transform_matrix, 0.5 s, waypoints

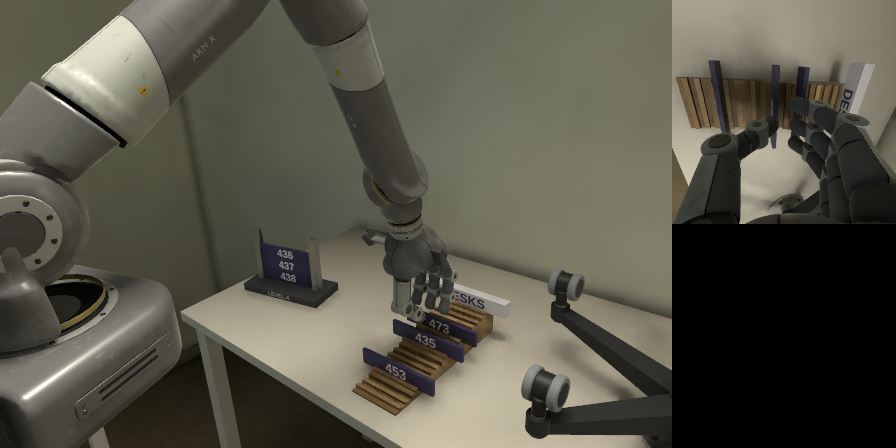R 623 -205 118, 24 -7 -97, 93 -27 25, 14, tips 0 -20 175, 30 17 178, 0 18 178, -30 18 178. Base. Camera -210 -495 652, 81 45 -38, 45 -89 -8
matrix: 0.279 0.929 0.244 0.623 0.960 -0.271 -0.067 -0.205 0.003 0.253 -0.968 0.118; gripper: 0.014; thumb: 0.000 -0.020 0.175; index: 0.030 0.017 0.178; middle: 0.000 0.018 0.178; ring: -0.030 0.018 0.178
base: 0.000 0.000 0.000

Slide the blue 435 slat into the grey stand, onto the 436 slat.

matrix: 0.287 0.924 0.252 0.618 0.958 -0.278 -0.074 -0.209 0.001 0.263 -0.965 0.062; thumb: 0.000 -0.019 0.175
